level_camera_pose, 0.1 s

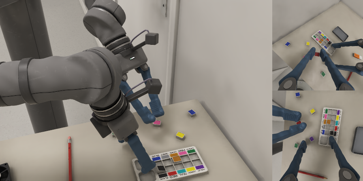R -11 513 448, 27 95 17, 52 1 -85, 88. L 32 473 522, 44 74 -50, -64 -13 -76, 18. Camera 1350, -1 61 79, 100 2 0
R497628362527595517552501415088 L508618381544574450436487424018

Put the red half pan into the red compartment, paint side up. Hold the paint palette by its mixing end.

R497631362525596515551500414091 L508618381544574450436486424014
